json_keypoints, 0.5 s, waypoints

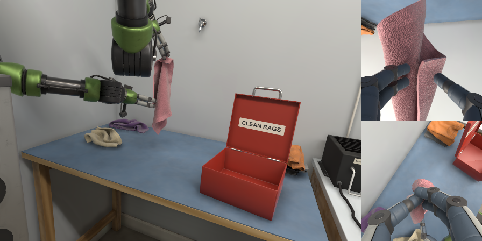R 586 -32 426, 31 -40 -86, -81 -59 -1, 0, tips 0 -7 145, 12 -2 143, -12 6 146. L 543 11 226, 89 -36 -28, 37 93 0, 36, tips 0 27 146, 12 -26 147, -12 -26 146. Base. Camera -257 -481 397, 89 38 -25, 41 -91 7
{"right": {"points": [548.6, 16.2, 529.3, 594.1, -26.4, 426.3, 578.0, -38.3, 426.0], "thumb": [0.0, -6.8, 144.5], "index": [11.5, -1.8, 143.4], "middle": [-11.5, 6.2, 146.2]}, "left": {"points": [435.6, 54.5, 259.3, 553.1, 37.4, 226.3, 532.2, -14.5, 226.3], "thumb": [0.0, 27.2, 145.6], "index": [11.5, -25.8, 146.8], "middle": [-11.5, -26.0, 146.5]}, "base": [0.0, 0.0, 0.000]}

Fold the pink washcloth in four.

{"right": {"points": [548.6, 16.3, 529.3, 594.0, -26.4, 426.3, 577.9, -38.2, 426.1], "thumb": [0.0, 16.6, 130.2], "index": [11.5, -12.8, 137.0], "middle": [-11.5, -13.9, 136.1]}, "left": {"points": [457.8, 46.5, 253.1, 575.5, 30.6, 219.8, 554.8, -22.0, 219.8], "thumb": [0.0, 27.2, 145.3], "index": [11.5, -25.8, 147.3], "middle": [-11.5, -26.7, 146.3]}, "base": [-0.1, 0.1, 0.000]}
